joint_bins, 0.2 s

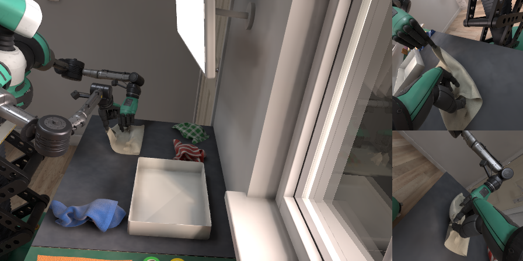R joints 86 29 -82 112 78 -58 -9, 417 86 94, 10 1 -99, 4 100 1, 0, tips 15 39 124, 17 53 125, 7 45 64, -11 43 57, -22 41 52. L joints 48 54 -37 94 96 -89 -82, 474 242 20, 7 3 -100, 31 95 5, 20, tips 15 -22 125, 16 -70 125, 6 -44 74, -10 -40 66, -21 -39 60. Torso joints 186. Base. Camera 620 -1323 808, 10 89 -44, 99 -5 13

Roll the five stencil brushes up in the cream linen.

128 128 128 128 128 128 128 0 128 128 128 128 128 128 128 128 128 128 128 128 128 128 128 127 128 128 127 127 129 127 41 128 126 128 127 128 128 128 128 129 128 127 128 128 129 128 128 128 128 128
